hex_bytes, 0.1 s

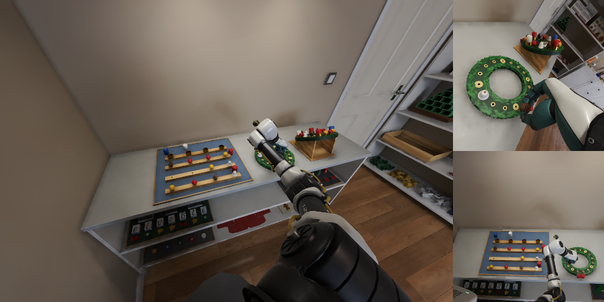R 270 534 647, 0 100 0, 88 0 48, 17, tips 15 29 124, 24 61 125, 6 61 125, -10 43 56, -22 42 51. Base. Camera 1473, 1 63 78, 100 -2 0

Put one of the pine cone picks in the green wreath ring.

7A990C80C8037EA869F9A800800800800800800800800800800800800800800800800800800
